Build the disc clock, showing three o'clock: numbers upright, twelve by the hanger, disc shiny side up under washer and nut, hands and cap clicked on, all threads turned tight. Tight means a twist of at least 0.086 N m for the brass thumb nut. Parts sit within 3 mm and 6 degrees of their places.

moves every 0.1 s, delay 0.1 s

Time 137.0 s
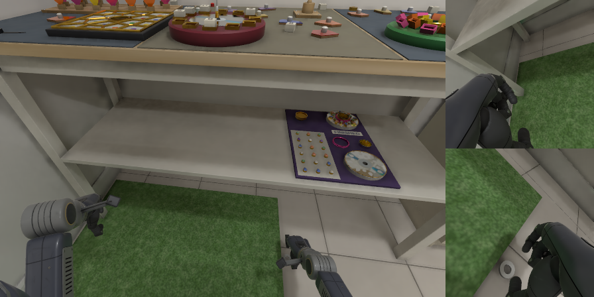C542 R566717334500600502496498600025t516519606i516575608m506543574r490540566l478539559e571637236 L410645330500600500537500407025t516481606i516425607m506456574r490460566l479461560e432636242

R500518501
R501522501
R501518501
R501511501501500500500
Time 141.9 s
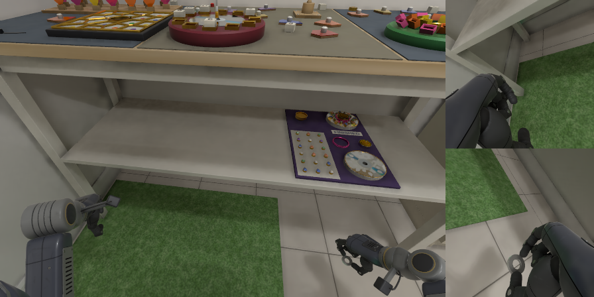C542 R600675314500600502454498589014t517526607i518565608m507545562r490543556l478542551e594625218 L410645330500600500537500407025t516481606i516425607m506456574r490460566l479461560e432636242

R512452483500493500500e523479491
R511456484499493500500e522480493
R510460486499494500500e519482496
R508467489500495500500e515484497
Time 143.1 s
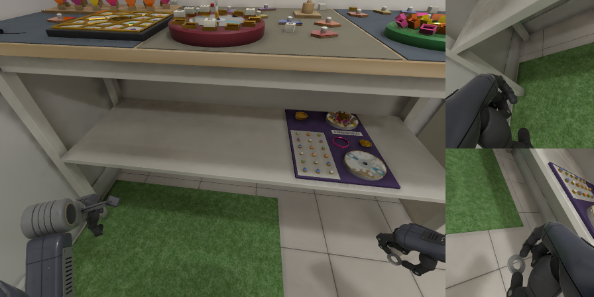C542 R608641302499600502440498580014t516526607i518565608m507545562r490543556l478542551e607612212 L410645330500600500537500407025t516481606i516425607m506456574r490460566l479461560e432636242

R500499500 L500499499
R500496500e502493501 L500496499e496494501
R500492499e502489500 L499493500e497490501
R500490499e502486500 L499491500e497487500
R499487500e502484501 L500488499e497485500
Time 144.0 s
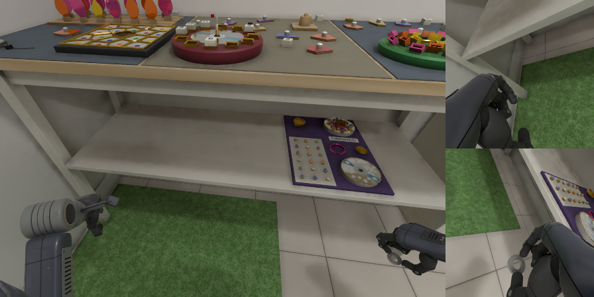C542 R608640302499600502440498580014t516526607i518565608m507545562r490543556l478542551e608612212 L410644330500600500537500407025t516481606i516425607m506456574r490460566l479461560e431636242

R500477500e503477501 L500477499e492478502
R500480500e502478501 L500481499e496479501
R500480500e502478501 L500481500e496479501
R500480499e502478501 L500481500e496478501
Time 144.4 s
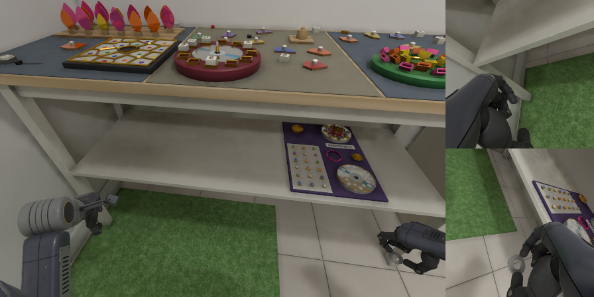C542 R608639302499600502440498580014t516526607i518565608m507545562r490543556l478542551e608611212 L410643330500600500537500407025t516481606i516425607m506456574r490460566l479461560e430636242

R499480499e501478501 L500481499e496478501
R499481500e502478501 L499481499e496478500
R500482500e501478501 L499482499e498479501
R500481499e502478501 L500481499e497479501
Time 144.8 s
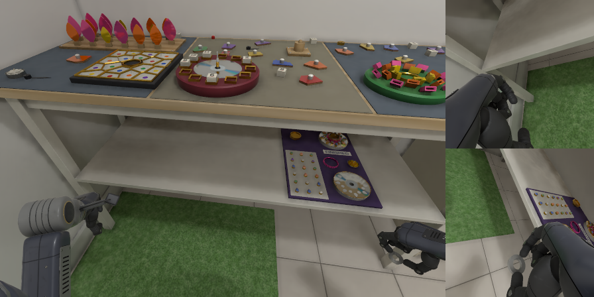C542 R608639302499600502440498580014t516526607i518565608m507545562r490543556l478542551e608611212 L410643330500600500537500407025t516481606i516425607m506456574r490460566l479461560e429636242

R500481499e502478501 L500481499e496479501
R500481500e502479501 L500482499e497479501
R500481500e501479501 L500483499e497479501
R499480499e502478501 L500480500e495478501
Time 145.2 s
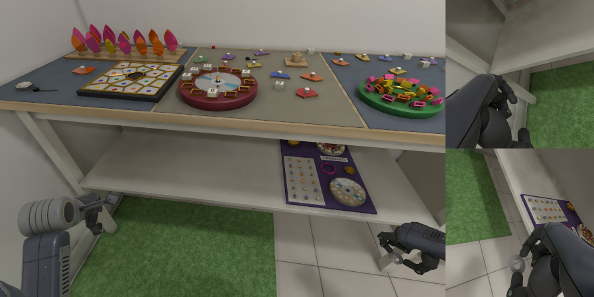C542 R608639302499600501440498580014t516526607i518565608m507545562r490543556l478542551e608611212 L410643330500600500537500407025t516481606i516425607m506456574r490460566l479461560e430636242

R499480499e502478501 L499480500e496478501
R500481499e502478501 L499481499e497479501
R500481500e502479501 L500482499e497479500
R500481500t500502499e502478501 L500482499e497479500
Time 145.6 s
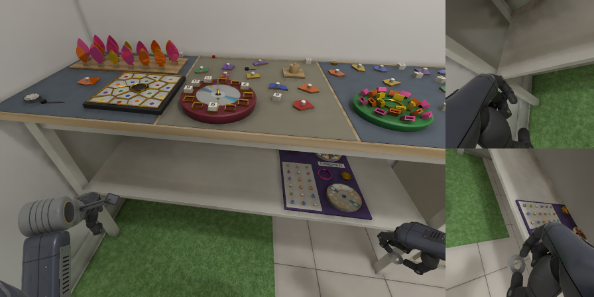C542 R608639302499600501440498580014t516526607i518565608m507545562r490543556l478542551e608611212 L410643330500600500537500407025t516481606i516425607m506456574r490460566l479461560e430636242

R500479499e502478501 L499480499e495478501
R500479499e502478501 L500480499e495478501
R499480499e502478501 L500481499e496479501
R499482500e502479501 L500482499e497479501
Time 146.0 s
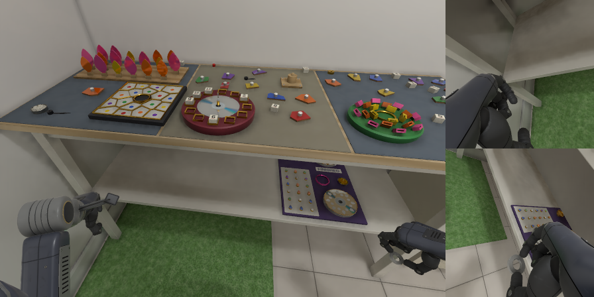C542 R608639302499600501440498580014t517526607i518565608m507545562r490543556l478542551e608611212 L410643330500600500537500407025t516481606i516425607m506456574r490460566l479461560e429636242

R500482500e501479501 L500482499e497479501
R500482499e501479501 L500482500e498479501
R500480499e502478501 L499481500e496479501
R500480499e502478501 L499481499e496479501
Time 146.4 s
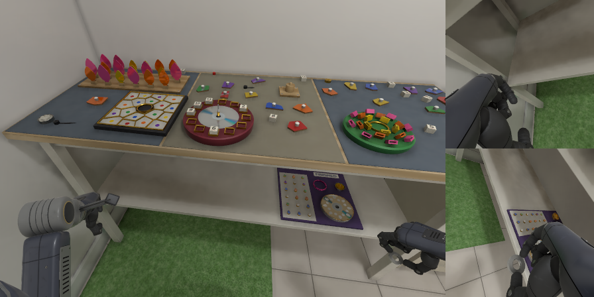C542 R608639302499600502440498580014t517526607i518565608m507545562r490543556l478542551e608611212 L410643330500600500537500407025t516481606i516425607m506456574r490460566l479461560e430636242

R499480500e502478501 L499481499e496479500
R499480500e502478501 L500481499e496478500
R500480499e502478501 L500480499e496478501
R500481499e502478501 L500481499e497479501
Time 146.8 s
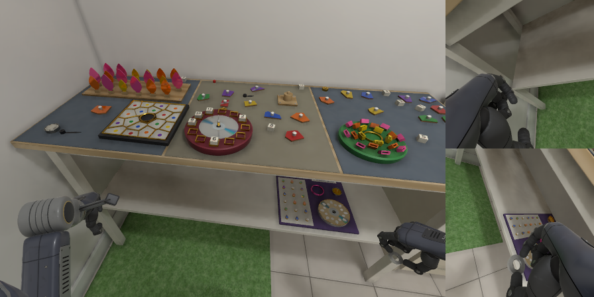C542 R608639302499600502440498580014t517526607i518565608m507545562r490543556l478542551e608611212 L410643330500600500537500407025t516481606i516425607m506456574r490460566l479461560e429636242

R500481499e502478501 L500482499e497479501
R500480499e502478501 L499481499e496479501
R500480499e502478501 L499481499e495478501
R499481500e501478501 L500481499e496479500
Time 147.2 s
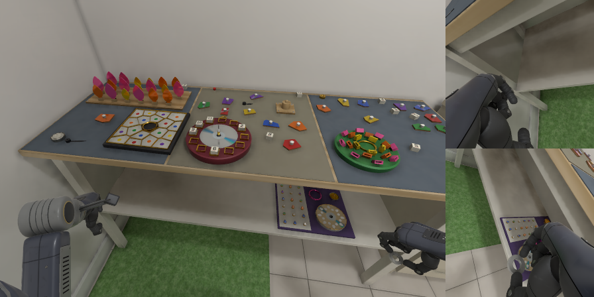C542 R608639302499600501440498580014t517526607i518565608m507545562r490543556l478542551e608611212 L410643330500600500537500407025t516481606i516425607m506456574r490460566l479461560e430636242

R499481500e501478501 L500481499e497479500
R499480499e501478501 L500481499e497478501
R500480499e502478501 L500481499e497478501
R500482499e501478501 L500482499e498479500
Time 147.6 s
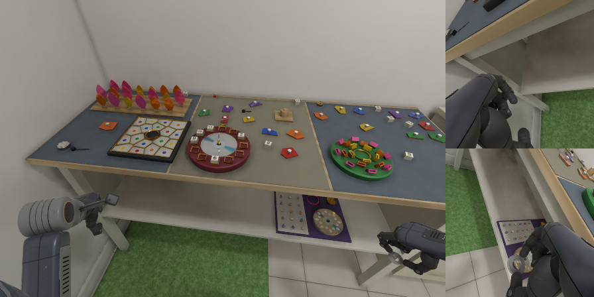C542 R608639302499600501440498580014t517526607i518565608m507545562r490543556l478542551e608611212 L410643330500600500537500407025t516481606i516425607m506456574r490460566l479461560e430636242

R500485499e500479500 L499485499e501480500
R500488499e500482500 L499488499e502482499
R499490499e501487501 L500492499e500487500
R499493499e502491501 L500495499e497492501
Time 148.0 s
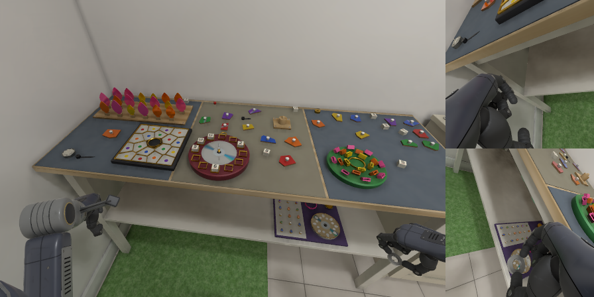C542 R608641302499600501440498580014t517526607i518565608m507545562r490543556l478542551e608612212 L410644330500600500537500407025t516481606i516425607m506456574r490460566l479461560e431636242

hold
L499499499
hold
L500500499
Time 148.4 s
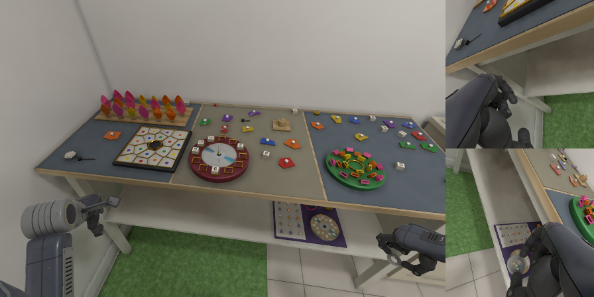C542 R608641302499600501440498580014t517526607i518565608m507545562r490543556l478542551e607612212 L410645330500600500537500407025t516481606i516425607m506456574r490460566l479461560e432636242

hold
hold
R500497500e502495502 L500498499e496496500
R500492500e502489502 L499493499e496490500
R500485499e502482501 L499485499e497483501
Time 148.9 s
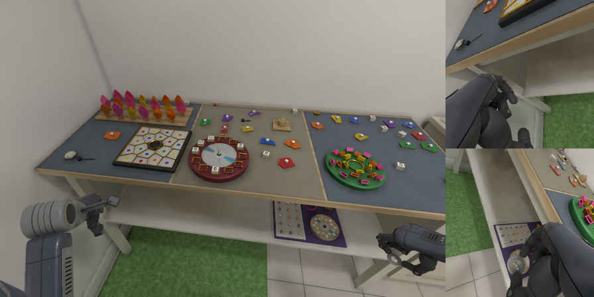C542 R608640302499600502440498580014t517526607i518565608m507545562r490543556l478542551e608612212 L410644330500600500537500407025t516481606i516425607m506456574r490460566l479461560e431636242

R499479499e502478501 L499479499e494478501
R499473499e503475501 L500474499e490476502
R499474499e504475501 L500476499e491477502
R500479499e503477501 L500480499e494478501
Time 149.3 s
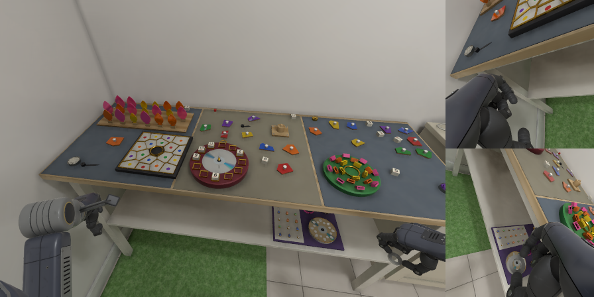C542 R608639302499600502440498580014t517526607i518565608m507545562r490543556l478542551e608611212 L410643330500600500537500407025t516481606i516425607m506456574r490460566l479461560e430636242

R500482500e501479501 L499482499e496479500
R500481500e501479501 L499481499e497479501
R499480499e502478501 L500481499e497479501
R499481499e502478501 L500481499e496479501
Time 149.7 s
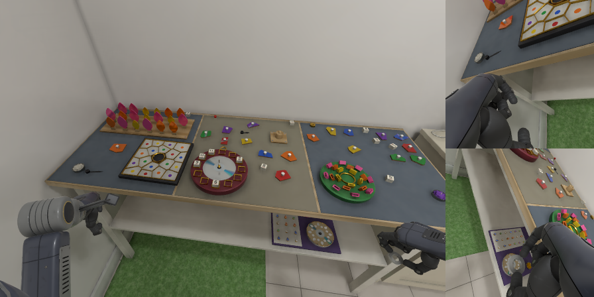C542 R608639302499600502440498580014t517526607i518565608m507545562r490543556l478542551e608611212 L410643330500600500537500407025t516481606i516425607m506456574r490460566l479461560e430636242

R500481499e502478501 L499482499e496479500
R500484499e500480501 L499485499e500480500
R499491499e499484500 L500491499e504484499
Rt501503498e500492500
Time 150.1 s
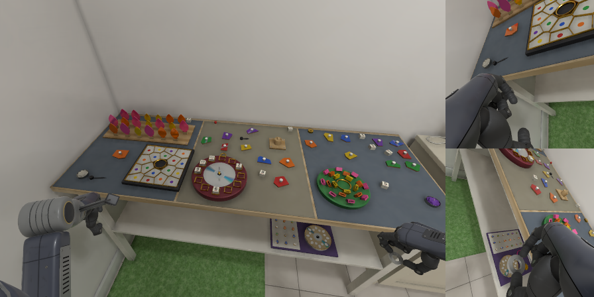C542 R608639302499600502440498580014t517526607i518565608m507545562r490543556l478542551e608611212 L410643330500600500537500407025t516481606i516425607m506456574r490460566l479461560e430636242

R500500499
hold
hold
hold
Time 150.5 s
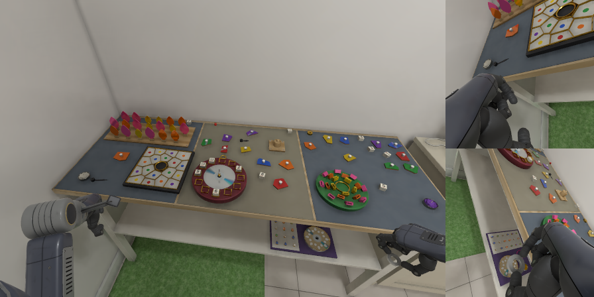C542 R608641302499600502440498580014t518526607i518565608m507545562r490543556l478542551e607612212 L410645330500600500537500407025t516481606i516425607m506456574r490460566l479461560e432636242

R496500502
R492500507
R486500513500501500500
R480500519
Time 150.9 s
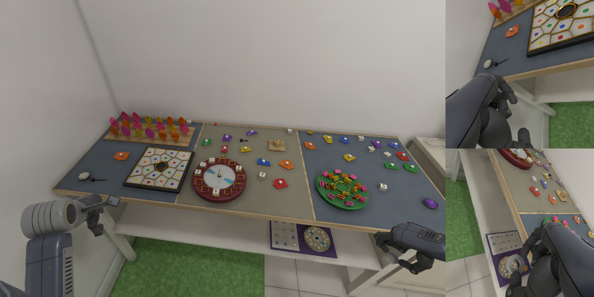C542 R607641304499600502440498580014t518526607i518565608m507545562r490543556l478542551e608612213 L410644330500600500537500407025t516481606i516425607m506456574r490460566l479461560e431636242

R473500526500502500500
R468500532500503500500
R463499537500503500500
R461499540501503500500e508495538
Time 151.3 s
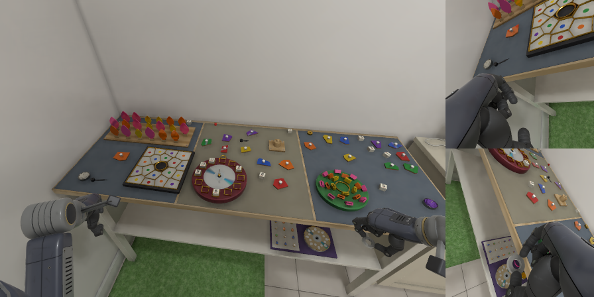C542 R596640315499600501442499582014t518526607i518565608m507545562r490543556l478542551e609613222 L410644330500600500537500407025t516481606i516425607m506456574r490460566l479461560e431636242

R460499541501503500500
R459500540501503500500
R458500539501504500500
R457500538501504500500 L499501498
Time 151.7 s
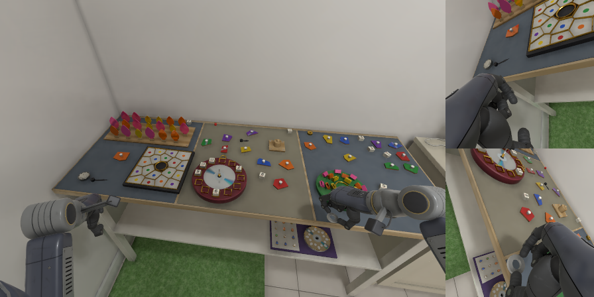C542 R578640333499600501446499584014t518526607i518565608m507545562r490543556l478542551e611612239 L410645330500600500537500407025t516481606i516425607m506456574r490460566l479461560e432636242

R455499535501504500500t499502498e493490546
R453499532501504500500e490489545
R452500529501504500500
R450501527501504500500
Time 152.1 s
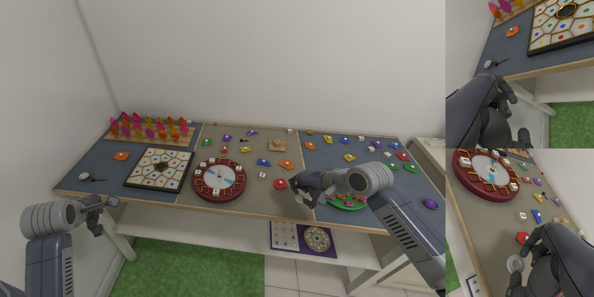C542 R559640348499600501451499587014t517526607i518565608m507545562r490543556l478542551e608609259 L410645330500600500537500407025t516481606i516425607m506456574r490460566l479461560e432636241

R449501526500504500500
R448500525500504500500e474488542
R448500524501504500500e471487540
R448500523501504500500e466487538
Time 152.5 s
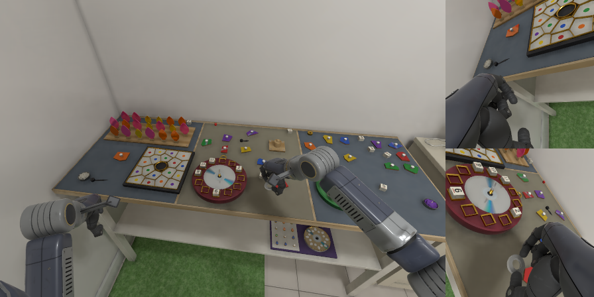C542 R536640360499600501456499590014t517526607i518565608m507545562r490543556l478542551e597606277 L410645330500600500537500407025t516481606i516425607m506456574r490460566l479461560e432636241

R448500523501504500500e462487535
R449500523501504500500e459486532
R453501521501503500500e459486527
R460502519501503500500e461486521
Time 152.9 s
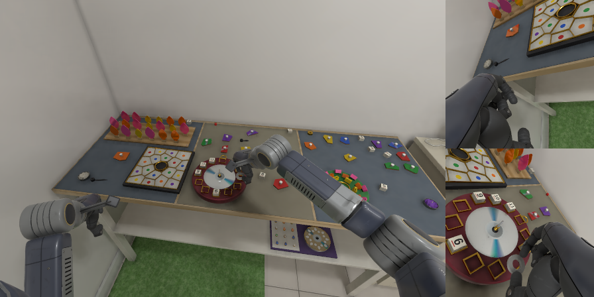C542 R514640371499600501461499592014t517526607i518565608m507545562r490543556l478542551e581600292 L410644329500600500537500407025t516481606i516425607m506456574r490460566l479461560e432636241

R468502515
R476502511501502500500
R485502507
R493501504
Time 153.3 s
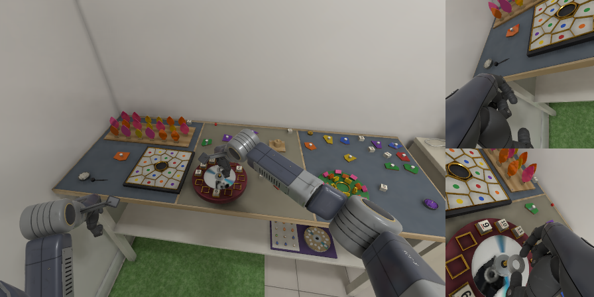C542 R499641378500600501465499593014t517526607i518565608m507545562r490543556l478542551e566596299 L410645329500600500537500407025t516481606i516425607m506456574r490460566l479461560e433636241

R498501501
hold
hold
hold
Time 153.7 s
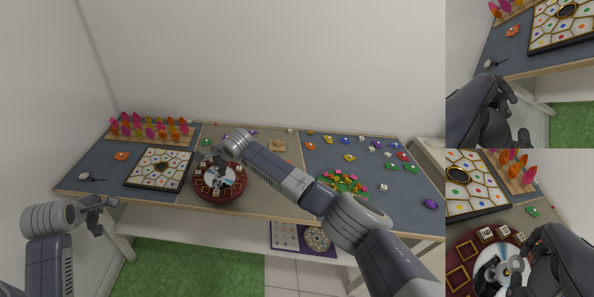C542 R496641379500600502465498594014t517526607i518565608m507545562r490543556l478542551e563595300 L410645329500600500537500407025t516481606i516425607m506456574r490460566l479461560e432636241

hold
R502500498
hold
hold
hold
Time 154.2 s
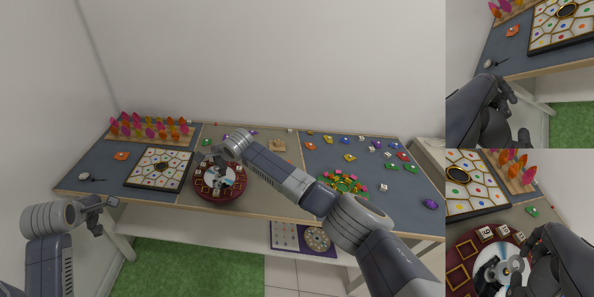C542 R497641379500600502465498594014t517526607i518565608m507545562r490543556l478542551e564595299 L410645329500600500537500407025t516481606i516425607m506456574r490460566l479461560e432636241

R502501499t498505497i501492496m500499501r500500501l500500501
R504502500t499512494i503485492m500499502r500499502
R505507501t501520490i505479487l501500501
R505512501t502521489i505477486r500499500l501500500
R503516501t502523488i505476485m500501499r500500499
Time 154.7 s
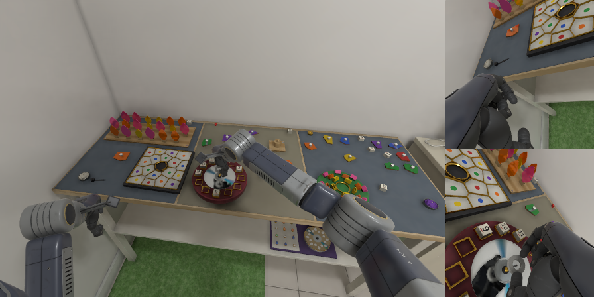C542 R498643380500600502465498594014t516526607i517565608m507544564r490542557l478542552e564596299 L410645329500600500537500407025t516481606i516425607m506456574r490460566l479461560e432636241

R502518500r500501499
R501517499r500501499
R501514498i505477486
R500509499
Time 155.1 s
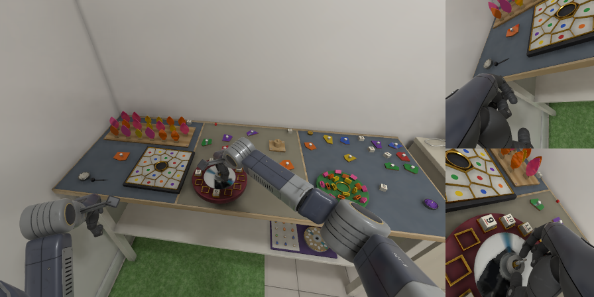C542 R498650380500600502465498594014t517526608i518564608m507545563r490543556l478542551e563599298 L410645329500600500537500407025t516481606i516425607m506456574r490460566l479461560e432636241

R501506499t501517491i503483491
Rt500506497i501494497
Rt500499500i501501500 L501501499
Rt500497500i501502500
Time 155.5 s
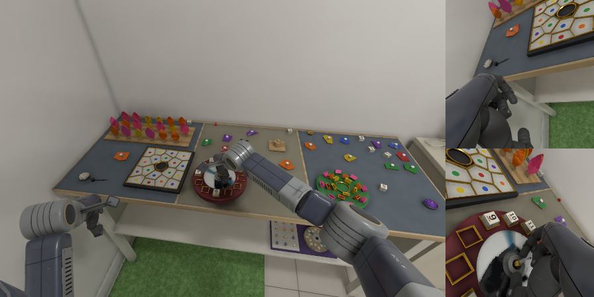C542 R498652380500600502465498594014t517526608i517565609m507545563r490543556l478542551e563600298 L410645330500600500537500407025t516481606i516425607m506456574r490460566l479461560e432636241

Rt500495501i500503500
Rt499495500i499505500
Rt500496499i499508499m500499505r500498503l500499501
Ri499506499m500500506r500499503l501498505
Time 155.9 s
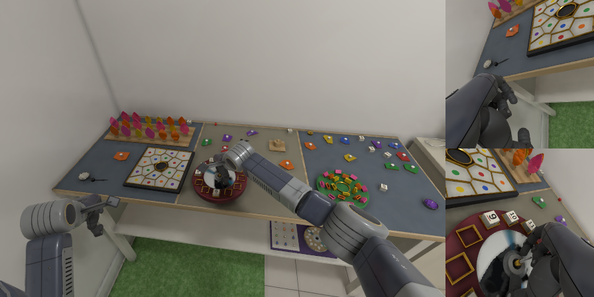C542 R499652380500600502465498594021t516521608i517569609m507545563r490543556l478542551e563600297 L410645330500600500537500407025t516481606i516425607m506456574r490460566l479461560e432636241

Rt500500499m500500506r500498507l500499504
R500500499499500501500m500500505l500499503
Rt500501499m500499504r500500504l500500502
R501500499500500500500m500499504r500500502
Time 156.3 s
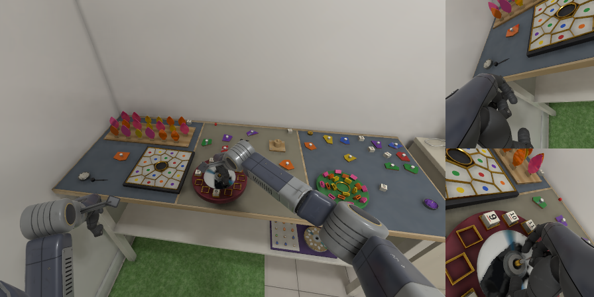C542 R498652380499600501465499594024t516520607i517574608m507545571r490541563l478540556e563600297 L410645330500600500537500407025t516481606i516425607m506456574r490460566l479461560e432636241

Rr500500502l501500502
hold
Rl500500502
R500500499
R501496499
R503490499l501499501
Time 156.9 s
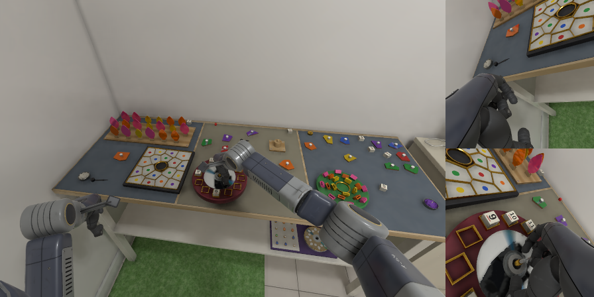C542 R498652380499600501465499594023t516520606i517574608m507544574r490541565l478540559e563600297 L410645330500600500537500407025t516481606i516425607m506456574r490460566l479461560e432636241

R509480498e511491504
R514471497r500500501e517488504
R518467497e519488502
R520469496
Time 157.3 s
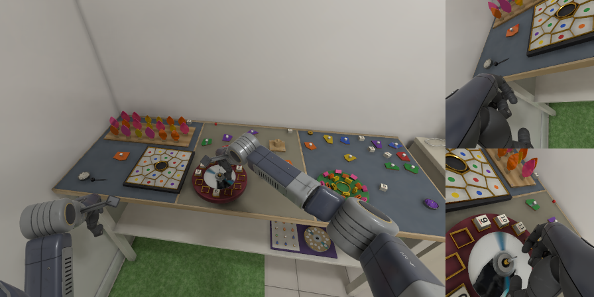C542 R502643379499600501465498594023t516520606i517574608m507544574r490541566l479539560e567597298 L410644329500600500537499407025t516481606i516425607m506456574r490460566l479461560e432636241

R516478497
R510488498
R504495498
hold
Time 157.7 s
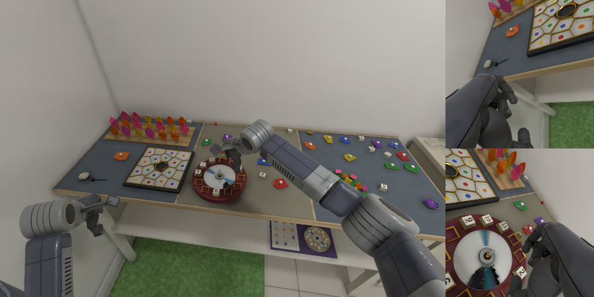C542 R508633379499600501465498594023t516520606i517574608m507544574r490541566l479539560e573594298 L410644330500600500537500407025t516481606i516425607m506456574r490460566l479461560e432636241

hold
hold
B503497503
B512490512
